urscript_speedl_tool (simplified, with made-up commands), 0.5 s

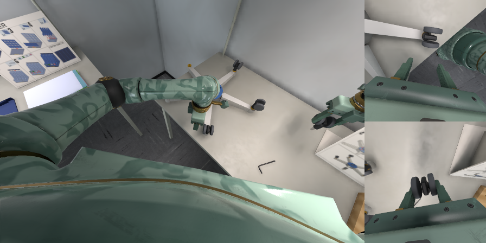R 587 450 230, -1 100 -3, 91 -1 -42, 46. L 68 491 256, 0 100 0, -24 0 -97, 62. Base. Camera 617, 0 89 46, 100 0 0

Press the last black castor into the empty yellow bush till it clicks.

right: speedl(in_tool([0.000, -0.001, 0.000, 0.00, 0.00, 0.00]), a=5)
right: rq_move(170)
left: speedl(in_tool([-0.001, 0.000, 0.000, 0.00, 0.00, 0.00]), a=5)
left: rq_move(110)
set_base([0.017, 0.114, 0.251])
